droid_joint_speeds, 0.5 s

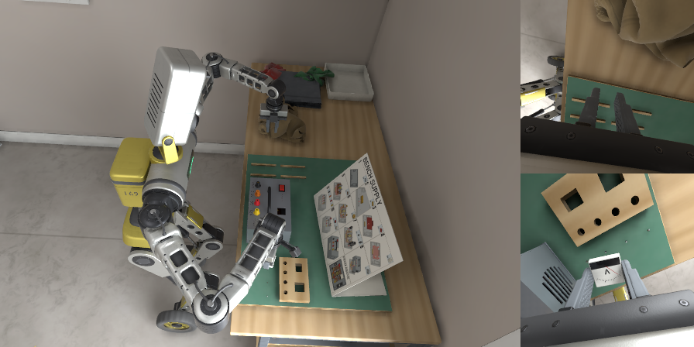R joints 90 56 -91 120 -90 89 -101, 381 -210 920, 1 0 -100, -26 -96 0, 43. L joints 127 75 -124 109 99 -89 121, 386 375 964, 0 0 -100, 100 0 0, 23. Torso joints 377. Base. Camera 310 -742 1988, 2 64 -76, 100 3 5

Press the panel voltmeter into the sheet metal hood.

[0.16, -0.33, 0.06, -0.16, 0.18, 0.13, 1.54, 0.70, 0.00, 0.00, 0.00, 0.00, 0.00, -0.01, 0.00, 0.79, -0.002, 0.000, 0.000, 0.000]
